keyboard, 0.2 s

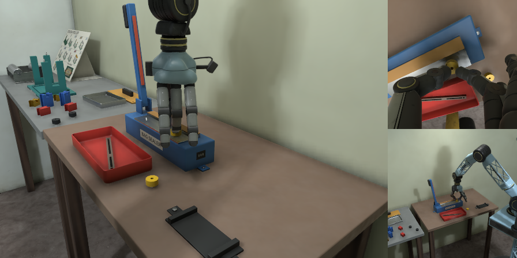R -44 255 697, 0 100 1, 15 1 -99, 6, tips 0 -14 172, 30 101 174, 0 16 175, -30 101 174. Camera 355, 0 36 93, 100 -1 0

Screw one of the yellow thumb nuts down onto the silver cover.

> r1 z10 thumb 0 -23 7 index 0 13 -10 middle 0 31 12 ring 0 13 -8
